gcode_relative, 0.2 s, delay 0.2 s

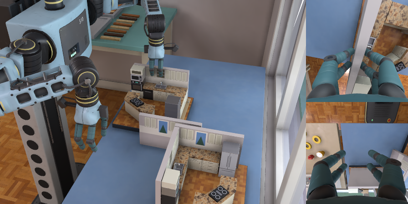R 327 -347 227, 0 0 -100, -2 100 0, 50, tips 19 -33 131, 19 33 131, -19 33 131, -19 -33 131. L 358 204 138, 1 2 -100, 23 -97 -1, 14, tips 18 18 131, 19 -13 131, -19 -21 130, -19 10 131. Base. Camera 708 -1006 894, -23 77 -59, 96 29 0

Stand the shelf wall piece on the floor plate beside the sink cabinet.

T1 G91 G1 X0.0 Y0.0 Z0.0 A0.0 B0.0 C0.0 S51.1
T2 G91 G1 X0.1 Y-0.5 Z29.2 A0.0 B0.0 C0.0 S38.3
T2 M100 (thumb) 0.0 -2.8 0.1
T2 M100 (index) 0.0 1.1 0.9
T2 M100 (middle) 0.0 3.5 1.1
T2 M100 (ring) 0.0 -2.4 0.9
